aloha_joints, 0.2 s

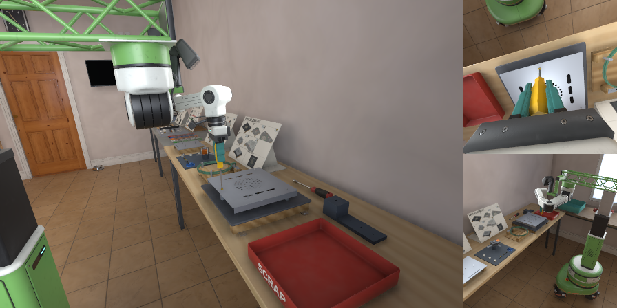R joints -91 85 85 141 -90 -97 -45, 556 103 221, 2 0 -100, 7 100 0, 27. Torso joints 455. Base. Camera 290 -669 479, 36 89 -29, 92 -39 -5
[-1.585, 1.476, 1.484, 2.457, -1.567, -1.684, -0.791, 0.28, 0.455, 0.000, 0.000, 0.000]

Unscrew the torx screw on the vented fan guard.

[-1.579, 1.472, 1.487, 2.459, -1.556, -1.693, -1.332, 0.01, 0.454, 0.000, 0.000, 0.000]
